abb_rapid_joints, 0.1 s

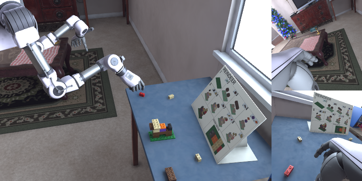R joints 6 6 96 -20 -73 73, 515 -378 853, 26 15 -95, 42 -91 -3, 42, tips 15 7 124, 24 85 126, 5 44 75, -11 40 66, -27 38 60. L joints 18 -1 96 140 104 -98, 520 273 865, 12 0 -99, 4 -100 0, 96, tips 15 12 123, 26 -105 124, 5 -106 125, -16 -106 122, -40 -102 103. Torso joints 493. Base. Camera -174 -1282 1664, 49 64 -59, 79 -62 -2
T_ROB_R: MoveAbsJ [5.5,6.5,95.8,-20.4,-72.8,73.4], vmax, fine, tool0;
T_ROB_R: g_MoveTo 42.0;
T_ROB_R: Set_thumb [15.0,7.5,124.3];
T_ROB_R: Set_index [24.0,85.4,125.6];
T_ROB_R: Set_middle [5.0,43.5,74.6];
T_ROB_R: Set_ring [-11.3,40.1,66.3];
T_ROB_R: Set_little [-27.0,37.6,59.6];
T_ROB_L: MoveAbsJ [17.8,-1.2,95.6,140.1,104.2,-98.2], vmax, fine, tool0;
T_ROB_L: g_MoveTo 96.0;
T_ROB_L: Set_thumb [15.0,12.0,123.1];
T_ROB_L: Set_index [25.9,-105.4,124.4];
T_ROB_L: Set_middle [5.0,-106.2,125.3];
T_ROB_L: Set_ring [-16.1,-106.4,121.7];
T_ROB_L: Set_little [-39.7,-102.1,103.2];
Set_torso [493.1];
Set_base [0.0,0.0,0.0];

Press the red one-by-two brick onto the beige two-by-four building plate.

T_ROB_R: Set_thumb [15.1,7.4,124.3];
T_ROB_R: Set_index [24.1,85.6,125.6];
T_ROB_R: Set_middle [5.0,43.5,74.7];
T_ROB_R: Set_ring [-11.3,39.9,66.5];
T_ROB_R: Set_little [-27.0,37.6,60.1];
